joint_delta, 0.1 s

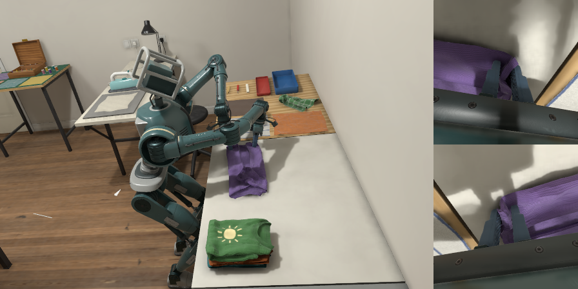R joints 90 -10 -92 54 -79 100 -116, 449 86 17, -25 -10 -96, 3 -99 10, 18. L joints 124 28 -125 133 95 -53 97, 323 82 15, 10 -11 -99, -2 99 -11, 18. Torso joints 253. Base. Camera 463 -1432 950, -12 85 -51, 99 5 -14

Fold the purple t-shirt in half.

R499505499507500499502498 L499494499498499503504498 B500500500
